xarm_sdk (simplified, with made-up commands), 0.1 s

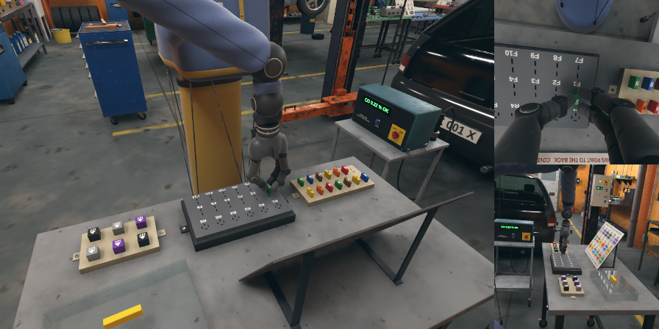R 670 -77 86, 0 6 -100, -1 100 6, 2, tips 0 -13 175, 15 12 178, -15 11 177. Base. Camera 1257 -403 620, -75 33 -57, 40 92 0
arm.set_servo_cartesian([670.1, -76.6, 86.2, 176.4, 0.1, -179.6])
arm.set_gripper_position(10)
arm.move_thumb(0.0, -13.0, 175.4)
arm.move_index(15.2, 11.6, 177.7)
arm.move_middle(-15.2, 10.9, 177.5)
base.move(0.0, 0.0, 0.0)

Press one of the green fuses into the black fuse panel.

arm.set_servo_cartesian([669.6, -75.8, 84.3, 176.4, 0.1, -179.6])
arm.set_gripper_position(0)
arm.move_thumb(0.0, 13.2, 161.3)
arm.move_index(15.2, -11.3, 166.8)
arm.move_middle(-15.2, -10.0, 167.6)
